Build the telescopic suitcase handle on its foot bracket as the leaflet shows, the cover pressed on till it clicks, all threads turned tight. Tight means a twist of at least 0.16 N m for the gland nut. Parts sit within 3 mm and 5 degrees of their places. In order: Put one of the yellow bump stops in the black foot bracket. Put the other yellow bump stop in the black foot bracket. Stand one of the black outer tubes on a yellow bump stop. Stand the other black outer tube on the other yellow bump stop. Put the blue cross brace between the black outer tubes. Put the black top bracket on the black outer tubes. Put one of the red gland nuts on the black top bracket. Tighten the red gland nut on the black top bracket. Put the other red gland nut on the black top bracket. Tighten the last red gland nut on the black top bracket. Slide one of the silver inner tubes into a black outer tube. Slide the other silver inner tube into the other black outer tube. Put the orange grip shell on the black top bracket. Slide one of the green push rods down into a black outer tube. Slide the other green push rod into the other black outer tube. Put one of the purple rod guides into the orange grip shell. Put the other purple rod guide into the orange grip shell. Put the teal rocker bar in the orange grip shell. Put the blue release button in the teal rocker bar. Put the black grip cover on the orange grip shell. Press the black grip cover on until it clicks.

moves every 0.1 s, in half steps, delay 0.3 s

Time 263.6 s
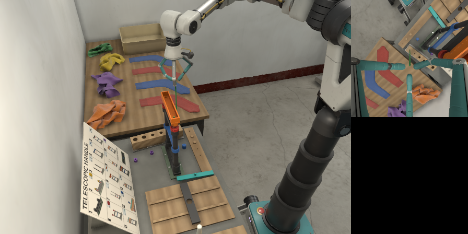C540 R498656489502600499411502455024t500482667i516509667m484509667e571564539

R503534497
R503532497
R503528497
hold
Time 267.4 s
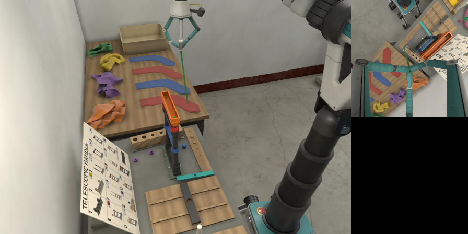C540 R504608477499600498412498453001t500495666i507504667m493504667e573548538

R462402459498494507500
R457422468499494506500
R454446475498494504500
R458466483498496504500
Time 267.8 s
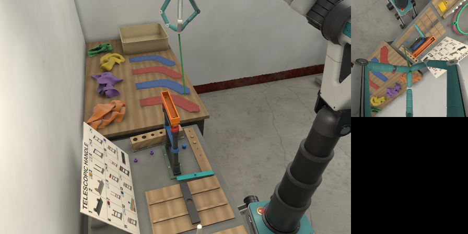C540 R501588467495600496414494449001t500495666i507504667m493504667e568538531

R466486486
R474498490
R482504494500498503500
R489502496
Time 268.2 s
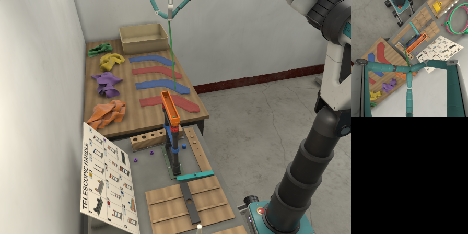C540 R492577463493600495416491447001t500495666i507504667m493504667e562533523

R497500497
hold
hold
Rt500504498i490496494m509496494
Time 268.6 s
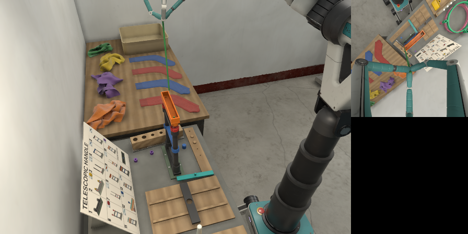C540 R487577462492600495417490446001t500495666i507504667m493504667e560533521

hold
R502498496
R498498494
R494500489
R491500489
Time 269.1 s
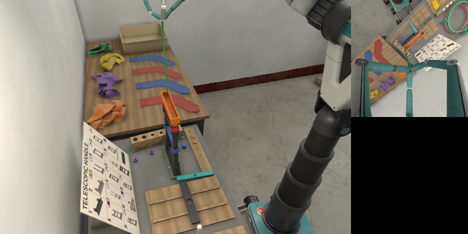C540 R487577462491599495417490446001t500495666i507504667m493504667e560534521

R492500491
R495500491
R497500493
R498498491
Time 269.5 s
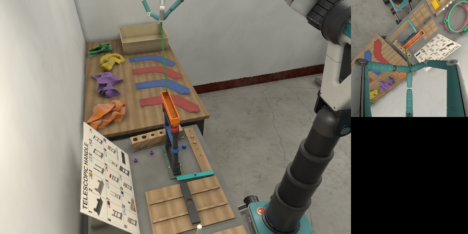C540 R486577461492599495417490446001t500495666i507504667m493504667e559534520

R498498494
R501498494
R502500496
R502504496
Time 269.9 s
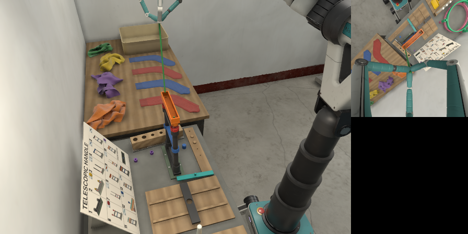C540 R484578460492599495417490446001t500495666i507504667m493504667e558534519

R503508497
R503508497
R503506497
hold
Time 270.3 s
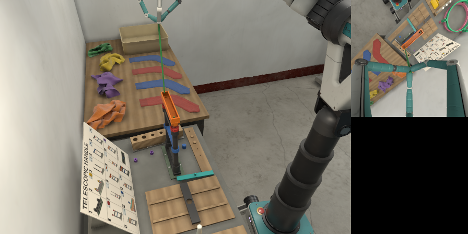C540 R484578459491599495417490446001t500495666i507504667m493504667e558534519

hold
hold
R509506498
R513516497e508506514
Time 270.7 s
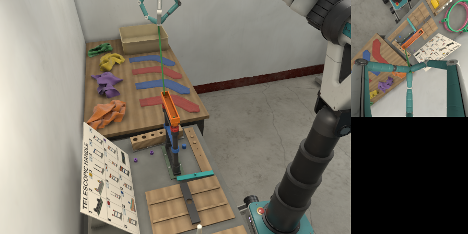C540 R484580459491599495417490446001t500495666i507504667m493504667e558535519

R514518499
R512512498
R507508497
R505508496
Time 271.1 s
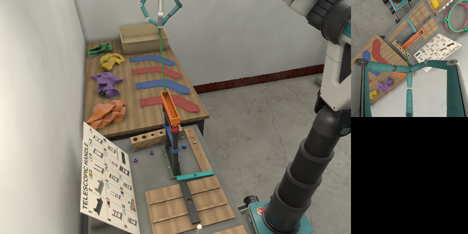C540 R485582459491599495417490446001t500495666i507504667m493504667e558535520

R503508497
R503506497
hold
R503504497
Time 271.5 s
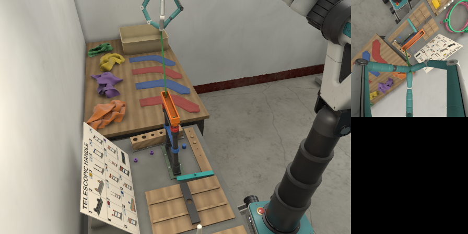C540 R486584459491599495417490446001t500495666i507504667m493504666e559536521

hold
hold
hold
R503498497
